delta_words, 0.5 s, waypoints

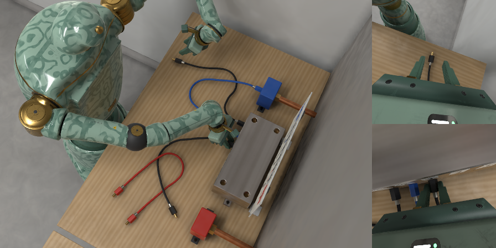R 204 1539 557, 40 89 -23, -47 -1 -88, 21. L 28 1464 942, -51 84 19, 35 0 94, 44. Base. Camera 2415, 2 92 38, 100 -2 0

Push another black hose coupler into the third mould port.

R left 5 away 2 tipnear 1 tipright 1 close 21 L right 2 down 1 near 1 tipaway 0 B501500500
